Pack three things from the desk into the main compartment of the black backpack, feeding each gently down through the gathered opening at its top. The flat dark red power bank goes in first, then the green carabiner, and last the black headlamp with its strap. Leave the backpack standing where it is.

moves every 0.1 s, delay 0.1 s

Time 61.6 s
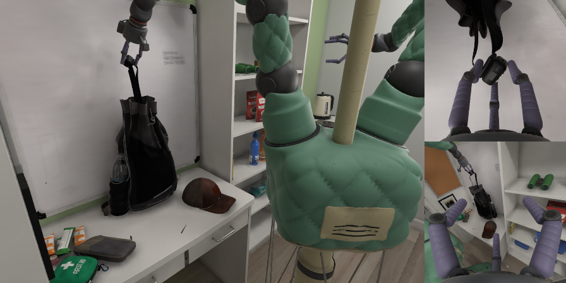C520 R622495534403507522518460590102e673441449 L412509513457585529464513408051e503440438

L512562499493500489500
L512559499495500492500
L512555499
L510552499
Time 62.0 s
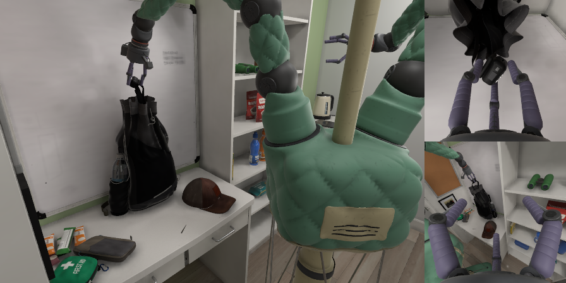C520 R622495534403507522518460590102e673441449 L416532513469592522465510407051e496446445

L508549499
L505546500500500500500
L503545500
L500542501
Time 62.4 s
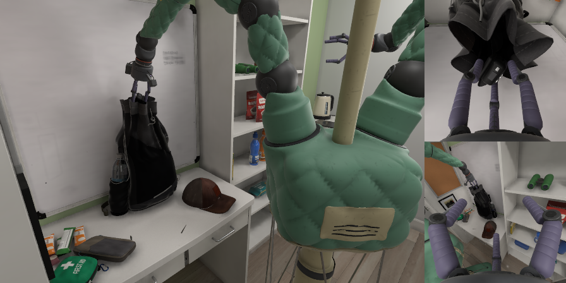C520 R622495534403507522518460590102e673441449 L418547513469593521465510407051e493450447

L499538501
L499531501
L499522500500500500515
L500513499
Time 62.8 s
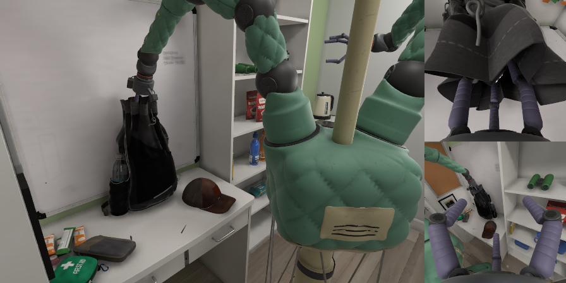C520 R622495534403507522518460590102e673441449 L418562514470593521465510407051e489456451

hold
hold
hold
hold
